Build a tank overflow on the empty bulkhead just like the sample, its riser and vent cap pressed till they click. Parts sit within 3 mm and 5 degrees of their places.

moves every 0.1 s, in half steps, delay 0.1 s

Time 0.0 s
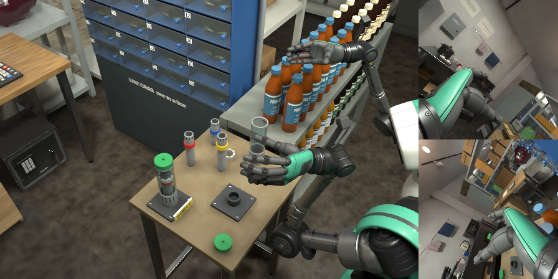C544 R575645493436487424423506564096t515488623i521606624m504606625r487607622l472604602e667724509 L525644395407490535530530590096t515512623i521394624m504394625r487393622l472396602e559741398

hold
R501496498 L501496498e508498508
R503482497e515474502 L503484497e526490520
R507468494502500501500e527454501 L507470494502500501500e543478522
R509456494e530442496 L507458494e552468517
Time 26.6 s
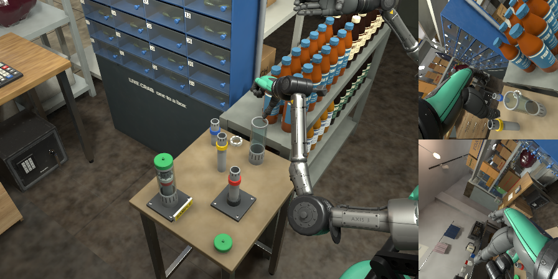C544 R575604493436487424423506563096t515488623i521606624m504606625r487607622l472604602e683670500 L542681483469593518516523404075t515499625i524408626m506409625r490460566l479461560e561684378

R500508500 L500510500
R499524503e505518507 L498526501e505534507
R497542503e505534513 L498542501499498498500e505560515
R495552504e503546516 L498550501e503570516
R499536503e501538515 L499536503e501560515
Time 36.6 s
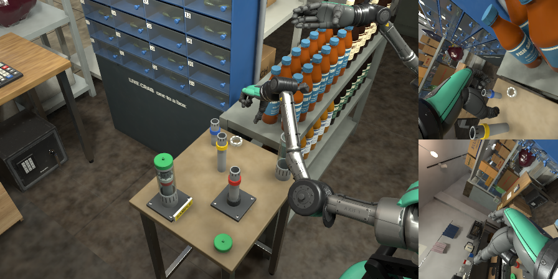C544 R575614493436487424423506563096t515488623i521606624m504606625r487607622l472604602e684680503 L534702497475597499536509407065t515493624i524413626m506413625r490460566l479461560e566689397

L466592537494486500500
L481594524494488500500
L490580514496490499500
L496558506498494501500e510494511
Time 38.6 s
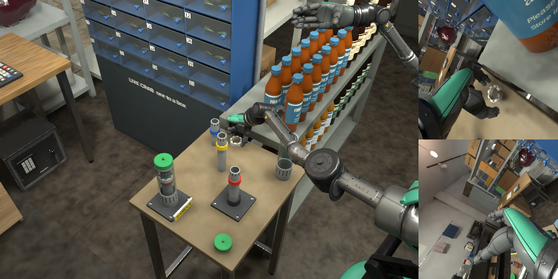C544 R575614493436487424423506563096t515488623i521606624m504606625r487607622l472604602e684680503 L525741506480597489550501413065t515493624i524413626m506413625r490460566l479461560e577682411

L500514500e508498506
L500506500e505498502
L502504499e503498501
hold
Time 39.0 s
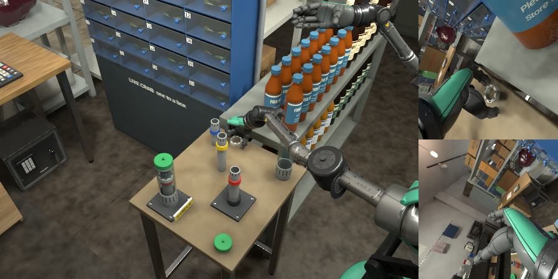C544 R575614493436487424423506563096t515488623i521606624m504606625r487607622l472604602e684680503 L525743506480597489550501413065t515493624i524413626m506413625r490460566l479461560e579682413

hold
Lt500497500i500502500m500503500
Lt500495500i500504500m500505500
Lt500495500i500504500m500505500
Lt500495500i500504500m500505500
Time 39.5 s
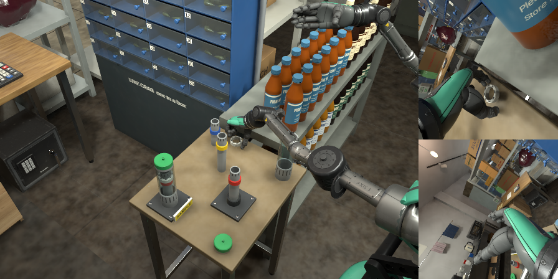C544 R575614493436487424423506563096t515488623i521606624m504606625r487607622l472604602e684680503 L525743506479597489550501413061t515491624i524415626m506415625r490460566l479461560e579682413

Lt500496500i500504500m500505500
Lt500496500i500505500m500505500
Lt500496500i500505500m500505500
Lt500496500i500505500m500505500
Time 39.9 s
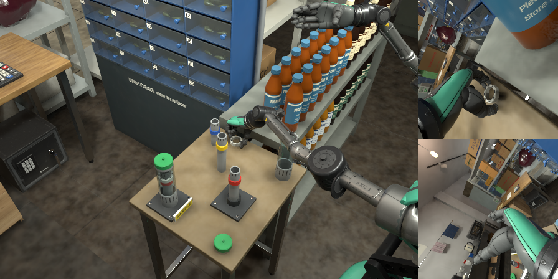C544 R575614493436487424423506563096t515488623i521606624m504606625r487607622l472604602e684680503 L525743506479597489550501413050t515486624i523420626m506422626r490460566l479461560e579682413

Lt499496500i500505500m500505500
Lt499496500i500505500m500506500
Lt500501500i500506500m500500499
Lt500497500i500501500m500502499l500500499
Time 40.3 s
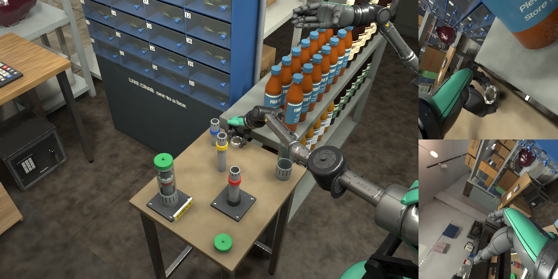C544 R575614493436487424423506563096t515488623i521606624m504606625r487607622l472604602e684680503 L525743506479597489550501413042t515483624i524425626m506426626r490460566l479461560e579682413

Lt501492499i500502499m500503499r500500498l500500498
Lt501486498i500503499m500506499r500500497l501500497
Li499505499
Li499506499m500507498r500500497l501499497
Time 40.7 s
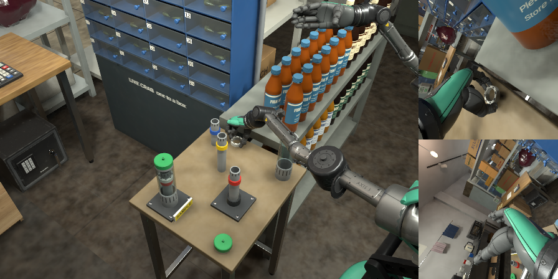C544 R575614493436487424423506563096t515488623i521606624m504606625r487607622l472604602e684680503 L525743506479597489550501413040t515482624i524426625m506427625r490460564l479461558e579682413

Lt501488498r500500497
Ll500500498
Lr500500497l500500498
L500496500
L500474500r500499497l500499498
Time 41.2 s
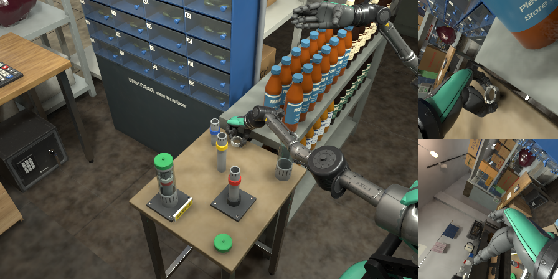C544 R575614493436487424423506563096t515488623i521606624m504606625r487607622l472604602e684680503 L525743506479597489550501413040t515482624i524426625m507427625r490460561l479460555e579682413

L500448500e466486480
L499424498e461474480
L499408496r499499498l500499498e469466483
L499398496
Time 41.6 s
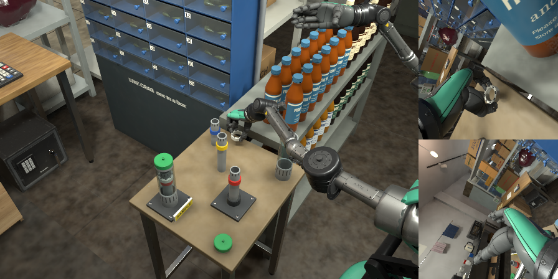C544 R575614493436487424423506563096t515488623i521606624m504606625r487607622l472604602e684680503 L525733506479597489550501413040t516482624i524426625m507427625r490459558l479459553e573679409

L501396496
L500398487500498500500t500488498r500499499
L497402473500496500500
L494414453498494501500
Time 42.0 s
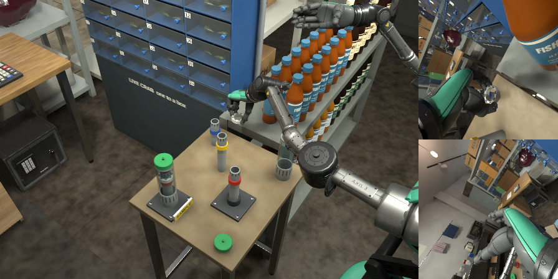C544 R575614493436487424423506563096t515488623i521606624m504606625r487607622l472604602e684680503 L525710505479597490550502414040t515482624i524426625m507427625r490458556l478458551e568671406

L493426432498494501500
L489448415499492498500
L487468403499490498500
L487488396497488499500
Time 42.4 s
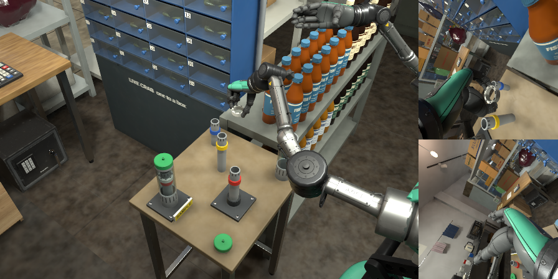C544 R575614493436487424423506563096t515488623i521606624m504606625r487607622l472604602e684680503 L524694492479597489554502416040t515482624i524426625m507427625r490458556l478458551e558669394

L488502394497488499500
L489508396497488499500
L489510396497488499500
L488510394497490499500e480506405
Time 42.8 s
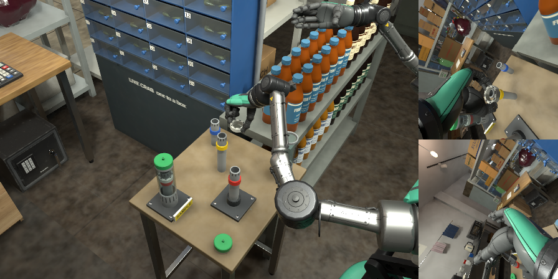C544 R575614493436487424423506563096t515488623i521606624m504606625r487607622l472604602e684680503 L522693469480597487561502421040t515482624i524426625m507427625r490458556l478458551e550673375

L488510394497490499500e485500403
L490508398499490498500
L490510406499490498500
L491514427497490499500
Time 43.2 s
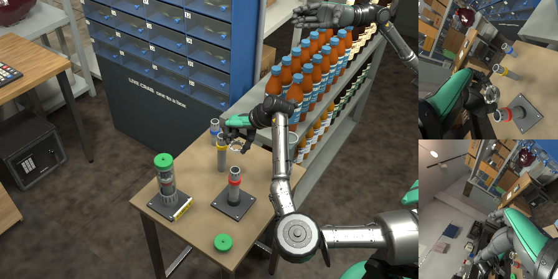C544 R575614493436487424423506563096t515488623i521606624m504606625r487607622l472604602e684680503 L520694447481597486567502425040t515482624i524426625m507427625r490458556l478458551e547674354

L495520449497492499500
L498518475
L499516492
L499512498499498498500
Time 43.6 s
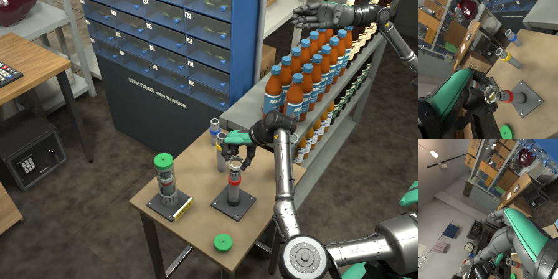C544 R575614492436487424423506563096t515488623i521606624m504606625r487607622l472604602e684680503 L519697435482597484570502429040t515482624i524426625m507427625r490458556l478458551e548674343

L500508500
hold
hold
hold
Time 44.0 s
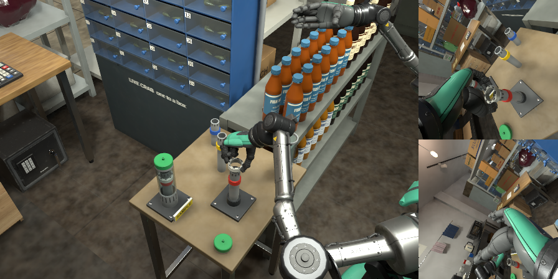C544 R575614493436487424423506563096t515488623i521606624m504606625r487607622l472604602e684680503 L519698435483597484571501430040t515482624i524426625m507427625r490458556l478458551e548675343

L500508500
L501514502
L501514502
L500510500
L500510500
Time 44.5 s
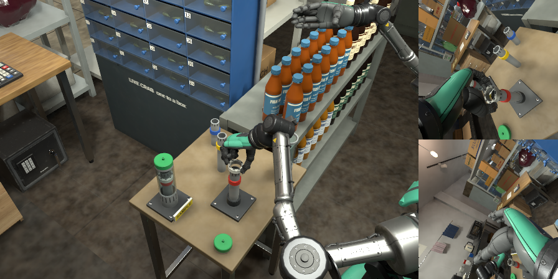C544 R575614493436487424423506563096t515488623i521606624m504606625r487607622l472604602e684680503 L519700436483597484571501430040t515482624i524426625m507427625r490458556l478458551e548675343

L500512500
L500514500
L499512498
L502508499
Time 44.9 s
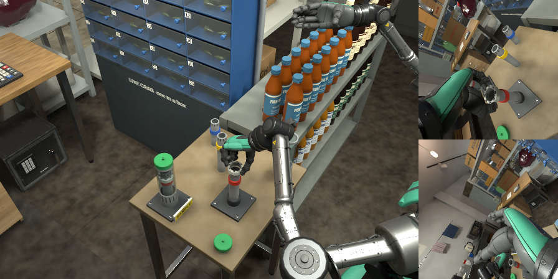C544 R575614493436487424423506563096t515488623i521606624m504606625r487607622l472604602e684680503 L519703436483597484571501430040t515482624i523426625m507427625r490458556l478458551e548676343

L502504499502500499500
hold
hold
L500514500
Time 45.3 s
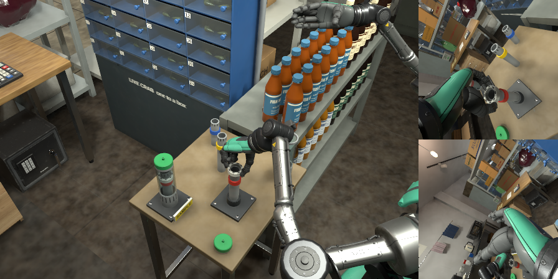C544 R575614493436487424423506563096t515488623i521606624m504606625r487607622l472604602e684680503 L519704435483597484571501430040t515482624i523426625m507427625r490458556l478458551e548676342

L500528500
L502532499
L502528499
L502522499
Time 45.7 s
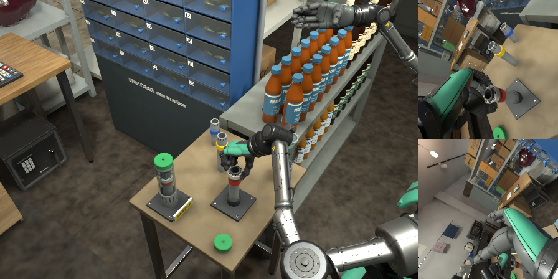C544 R575614493436487424423506563096t515488623i521606624m504606625r487607622l472604602e684680503 L519708435483597484571501430040t515482624i523426625m507427625r490458556l478458551e549678341

L502516499
hold
hold
hold
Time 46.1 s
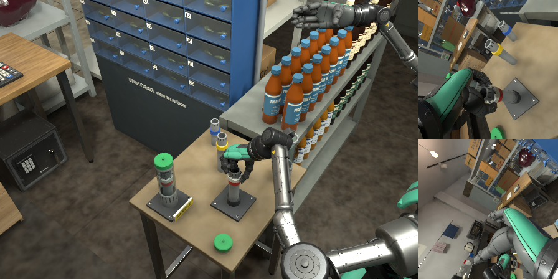C544 R575614493436487424423506563096t515488623i521606624m504606625r487607622l472604602e684680503 L519711435483597485571501430041t515482624i524426626m507427625r490458556l478458551e549679341

Lt502491499i500504500m500506499
Lt501497500i500501500m500502500
Lt500501500i500499500m500499500
Lt500501500i500499500m500499500
Lt500502500i500498500m500498500
Lt500502500i500498500m500498500
Lt500506500i500494500m500493500r500501501l500501501
Lt500509500i500491500m500490500r500503503l501502503
